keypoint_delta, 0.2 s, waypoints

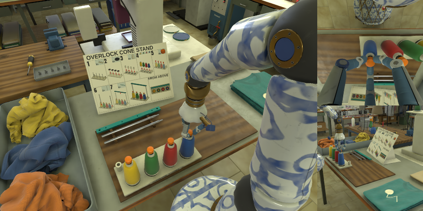R 109 562 438, 0 100 -1, -100 1 5, 18, tips 0 -16 146, 15 8 146, -15 9 146. Base. Camera 732, -1 70 72, 100 1 0

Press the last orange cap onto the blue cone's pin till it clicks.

R500498499506500502494500502t500496499i503502499m498502499 B500500500
